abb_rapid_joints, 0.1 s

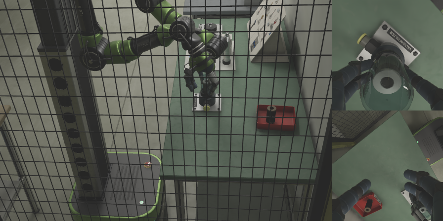R joints 6 -4 120 -15 -78 -158, 476 -292 308, 0 0 -100, -86 50 0, 54, tips 0 -36 146, 12 35 146, -12 35 147. L joints -30 26 46 -17 -107 -26, 486 20 106, 0 -1 -100, -56 83 -1, 47, tips 0 33 144, 12 -31 146, -12 -31 146. Torso joints 832. Base. Camera 527 -1562 1222, -11 78 -62, 99 9 -6
T_ROB_R: MoveAbsJ [6.3,-4.4,120.1,-15.3,-78.3,-157.8], vmax, fine, tool0;
T_ROB_R: g_MoveTo 54.0;
T_ROB_R: Set_thumb [0.0,-36.3,145.8];
T_ROB_R: Set_index [11.5,34.5,146.4];
T_ROB_R: Set_middle [-11.5,35.0,146.7];
T_ROB_L: MoveAbsJ [-30.0,26.0,45.8,-16.8,-107.4,-26.2], vmax, fine, tool0;
T_ROB_L: g_MoveTo 46.9;
T_ROB_L: Set_thumb [0.0,33.1,144.2];
T_ROB_L: Set_index [11.5,-30.5,146.2];
T_ROB_L: Set_middle [-11.5,-31.3,146.1];
Set_torso [832.2];
Set_base [0.0,0.0,0.0];

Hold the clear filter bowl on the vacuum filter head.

T_ROB_R: MoveAbsJ [6.3,-4.4,120.1,-15.2,-78.3,-157.9], vmax, fine, tool0;
T_ROB_R: Set_thumb [0.0,-36.1,145.4];
T_ROB_R: Set_index [11.5,34.6,146.4];
T_ROB_R: Set_middle [-11.5,35.3,146.7];
T_ROB_L: MoveAbsJ [-34.0,19.5,55.9,-34.0,-96.5,-57.7], vmax, fine, tool0;
T_ROB_L: g_MoveTo 32.3;
T_ROB_L: Set_thumb [0.0,-1.0,131.7];
T_ROB_L: Set_index [11.5,-4.8,138.4];
T_ROB_L: Set_middle [-11.5,-4.3,138.3];
